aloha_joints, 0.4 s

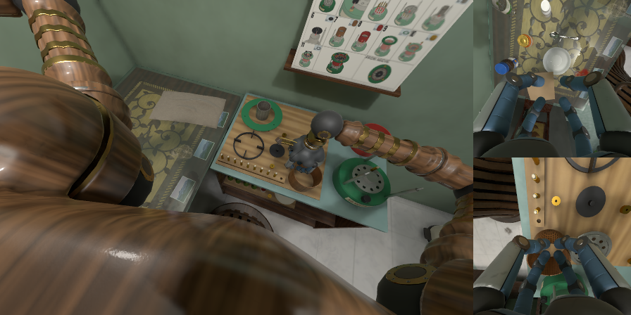R joints 48 72 -102 136 69 -96 131, 444 -123 903, 0 -4 -100, 75 -66 2, 18, tips 0 -19 179, 19 0 179, 0 18 179, -19 0 179. L joints 45 99 72 115 -106 -103 -12, -7 733 1211, 0 0 -100, 88 -47 0, 50, tips 0 35 179, 35 0 178, 0 -35 178, -34 0 178. Torso joints 335. Base. Camera 91 25 1557, 39 16 -91, 37 -93 0
[0.790, 1.723, 1.249, 2.013, -1.849, -1.793, -0.202, 0.26, 0.000, 0.035, 0.179, 0.035, 0.000, 0.178, 0.000, -0.035, 0.178, -0.034, 0.000, 0.178, 0.831, 1.265, -1.781, 2.370, 1.205, -1.682, 2.280, 0.09, 0.000, -0.019, 0.179, 0.019, 0.000, 0.179, 0.000, 0.018, 0.179, -0.019, 0.000, 0.179, 0.335, 0.000, 0.000, 0.000]

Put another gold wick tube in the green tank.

[0.790, 1.724, 1.247, 2.014, -1.851, -1.794, -0.203, 0.26, 0.000, 0.035, 0.179, 0.035, 0.000, 0.179, 0.000, -0.035, 0.179, -0.035, 0.000, 0.179, 0.721, 1.175, -1.898, 2.364, 1.064, -1.639, 2.330, 0.09, 0.000, -0.018, 0.178, 0.019, 0.000, 0.179, 0.000, 0.018, 0.178, -0.020, 0.000, 0.179, 0.334, 0.000, 0.000, 0.000]
